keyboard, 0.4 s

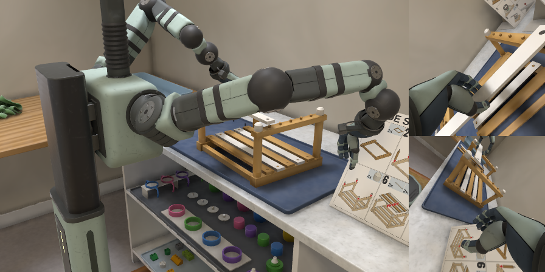R 352 459 955, -1 100 0, -11 -1 99, 42, tips 13 12 105, 18 66 105, 3 66 105, -11 67 102. L 97 421 1297, 3 100 -4, -86 0 -50, 26, tips 12 -20 104, 18 -58 105, 3 -58 104, -11 -59 102. Base. Camera 634, -1 38 93, 100 2 0

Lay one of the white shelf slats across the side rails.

L> d1 f4 s2 q2 x15
